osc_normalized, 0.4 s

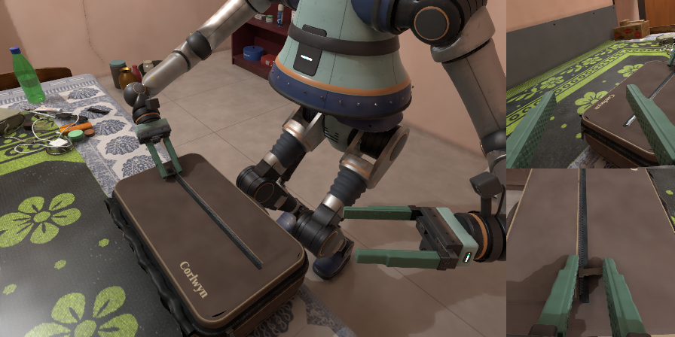R 479 -107 144, 8 82 -57, 100 -9 0, 27. L 409 361 298, 72 -69 -7, -69 -71 -16, 80. Camera 710 474 633, -51 -59 -62, -77 64 3

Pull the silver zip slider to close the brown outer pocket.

[0.004, 0.480, 0.000, 0.015, 0.005, 0.000, 1.00, 0.000, 0.000, 0.000, 0.000, 0.000, 0.000, -1.00]
